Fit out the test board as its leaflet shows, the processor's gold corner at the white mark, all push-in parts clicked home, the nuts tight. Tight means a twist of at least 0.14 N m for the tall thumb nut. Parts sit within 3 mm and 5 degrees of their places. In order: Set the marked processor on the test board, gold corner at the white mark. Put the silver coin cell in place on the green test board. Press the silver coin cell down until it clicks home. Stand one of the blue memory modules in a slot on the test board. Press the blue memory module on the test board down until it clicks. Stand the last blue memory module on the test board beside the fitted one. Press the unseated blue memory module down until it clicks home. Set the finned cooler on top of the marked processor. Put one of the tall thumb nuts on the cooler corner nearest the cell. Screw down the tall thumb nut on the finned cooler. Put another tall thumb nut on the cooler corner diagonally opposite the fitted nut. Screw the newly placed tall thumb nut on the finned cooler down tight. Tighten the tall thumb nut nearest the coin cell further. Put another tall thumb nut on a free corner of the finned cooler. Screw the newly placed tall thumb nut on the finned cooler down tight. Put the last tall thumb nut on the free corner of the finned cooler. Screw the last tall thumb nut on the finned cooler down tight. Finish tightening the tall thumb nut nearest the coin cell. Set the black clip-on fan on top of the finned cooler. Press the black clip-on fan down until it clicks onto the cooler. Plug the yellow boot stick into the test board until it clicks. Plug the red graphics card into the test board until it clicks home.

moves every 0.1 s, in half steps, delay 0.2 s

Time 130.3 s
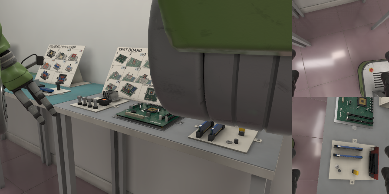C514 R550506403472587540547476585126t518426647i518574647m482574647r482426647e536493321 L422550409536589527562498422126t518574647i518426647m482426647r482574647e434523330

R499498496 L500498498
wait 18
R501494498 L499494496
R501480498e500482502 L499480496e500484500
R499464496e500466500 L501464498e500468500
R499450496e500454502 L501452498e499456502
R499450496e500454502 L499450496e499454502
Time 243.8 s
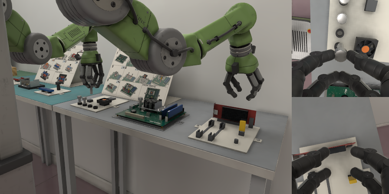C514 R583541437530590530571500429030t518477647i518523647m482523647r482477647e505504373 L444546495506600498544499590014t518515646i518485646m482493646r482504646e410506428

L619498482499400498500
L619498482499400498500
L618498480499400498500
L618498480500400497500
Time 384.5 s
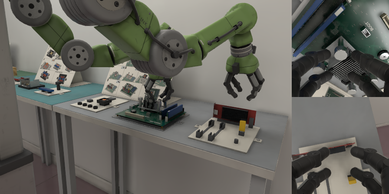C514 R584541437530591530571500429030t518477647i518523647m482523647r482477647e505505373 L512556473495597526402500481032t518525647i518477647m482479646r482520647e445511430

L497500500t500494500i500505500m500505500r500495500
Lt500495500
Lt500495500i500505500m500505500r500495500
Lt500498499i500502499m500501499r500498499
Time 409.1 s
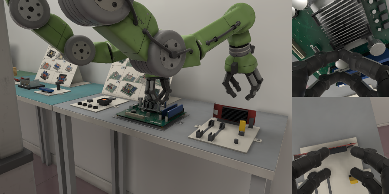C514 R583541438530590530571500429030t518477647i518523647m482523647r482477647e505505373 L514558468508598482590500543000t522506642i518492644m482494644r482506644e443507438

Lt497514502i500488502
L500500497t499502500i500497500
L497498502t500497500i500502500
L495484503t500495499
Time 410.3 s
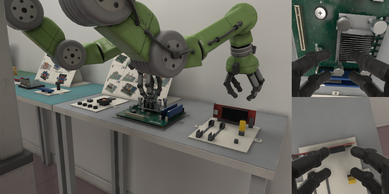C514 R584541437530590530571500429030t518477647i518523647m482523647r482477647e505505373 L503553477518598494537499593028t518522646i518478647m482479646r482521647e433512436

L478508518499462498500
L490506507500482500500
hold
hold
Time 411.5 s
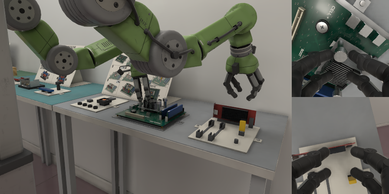C514 R584541437530590530571500429030t518477647i518523647m482523647r482477647e505505373 L499557483521598499506500600019t518518646i518483647m482483646r482517647e428515435

Lt500501500m500505500r500495500
L499500498m500505500r500495500
L499500498m500505500r500495500
Lm500505500r500495500
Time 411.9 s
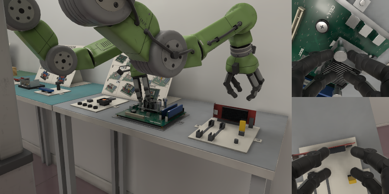C514 R584541437530590530571500429030t518477647i518523647m482523647r482477647e505505373 L499557483521598499505500600018t518517646i518483647m482489647r482511647e428515435

Lm500505500r500494500
Lt500493497i500512495m500510495r500489495
Lt500476488i500535480m500532478r500468478
Lt500463476i500550460m500546457r500454456
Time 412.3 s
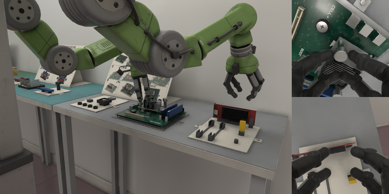C514 R584541437530590530571500429030t518477647i518523647m482523647r482477647e505505373 L499557482521598499506500600017t518517646i518484647m482493647r482506647e428515435

L497498500500504500500t500461472i500553453m500549450r500452449
L498496497500530500500m500548452r500452451
L499496491501558502500
L497496490501570502500t500462474
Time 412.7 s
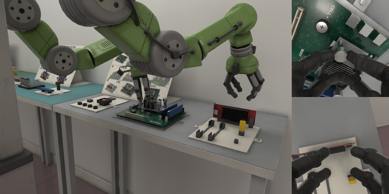C514 R584541437530591530571500429030t518477647i518523647m482523647r482477647e505505373 L499558482521598497514500599012t518514644i518486645m482495644r482504645e428515435

L497496490500572500500t500463474
L495496489502572499500
L493496490502574499500
L491496491500574500500
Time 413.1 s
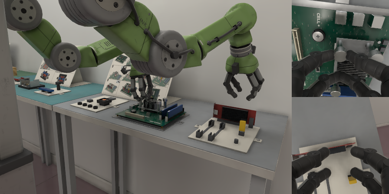C514 R584541437530590530571500429030t518477647i518523647m482523647r482477647e505505373 L498558480517598487562500578012t519514644i518486645m482495644r482504645e431513438

L493496493500568500500
L494496495500544500500
hold
L499496498502504499500
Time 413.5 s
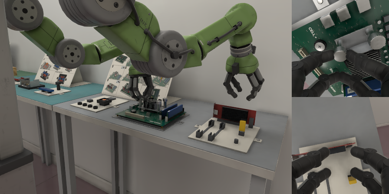C514 R584541437530590530571500429030t518477647i518523647m482523647r482477647e505505373 L496558479509598481590500544012t520514644i518486646m482495644r482504645e433510440

hold
hold
L498496501500500500500t498470482i501545468m500540467r500460466
L498496501500496500500t499489496i500518493m500516492r500484492
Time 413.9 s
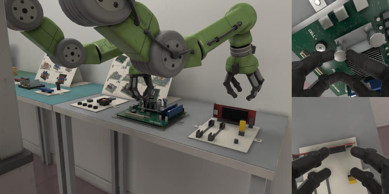C514 R584541437530590530571500429030t518477647i518523647m482523647r482477647e505505373 L496558479509598481590500543012t520514644i518486646m482495644r482504645e433510440

L500496503503482500500t500501500i500500501m500500501r500500501
L502498503503462500500i500499500m500499500r500501500
L505498507500428500500t500502499i500499499m500499499r500501499
L504500509499400498500t500502500i500499499m500499499r500501499
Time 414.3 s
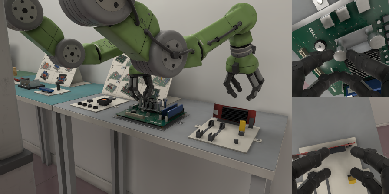C514 R584541437530590530571500429030t518477647i518523647m482523647r482477647e505505373 L497557479512598483583500556017t520516645i518483647m482493646r482506646e433511439

L503500510500388500500t500504500i500498499m500497499r500502499
L501500509500392500500t500503500
L502500506500428500500t500501500r500502500
L500498503500466500500t499501502i500502501m500499502r500500502
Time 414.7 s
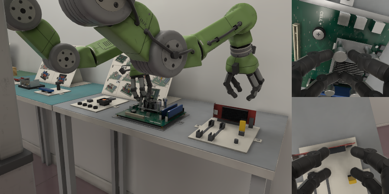C514 R584541437530591530571500429030t518477647i518523647m482523647r482477647e505505373 L498557482520598496521500598022t520519645i518481646m482491645r482508645e429515435

L498498501500488500500t499500502i500503501m500501502r500499502
Lt499499502i500504501r500497501
Lt499496501i500505500m500504501r500495500
Lt500495500i500501500m500505500
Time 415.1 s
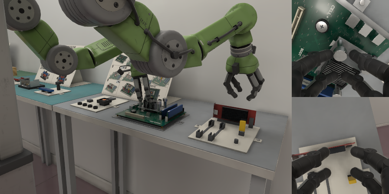C514 R584541437530590530571500429030t518477647i518523647m482523647r482477647e505505373 L499557483521598499505500600021t519519647i518482647m482490647r482508647e428515435

Lt500494500m500505500
Lt500498499i500503499m500502499r500498499
Lt500483492i500527487m500525486r500475485
Lt500468480i500547468m500543465r500457464
Lt500459470i500555451m500551447r500449446
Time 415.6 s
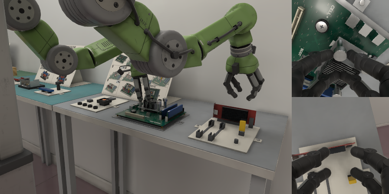C514 R584541437530590530571500429030t518477647i518523647m482523647r482477647e505505373 L499557483521598499506500600015t518515647i518484647m482493647r482505647e428515435

L496498498500504500500r500450447
L498498494500530500500m500550449r500450449
L499498491500558500500
L496498488500570500500
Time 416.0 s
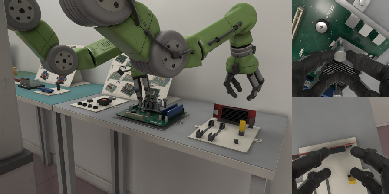C514 R584541437530591530571500429030t518477647i518523647m482523647r482477647e505505373 L499558482520598497514500599012t519513645i518485646m482495646r482503645e429515435

L494498487500574500500
L492498489500574500500
L490498490500574500500
L489498491502574499500
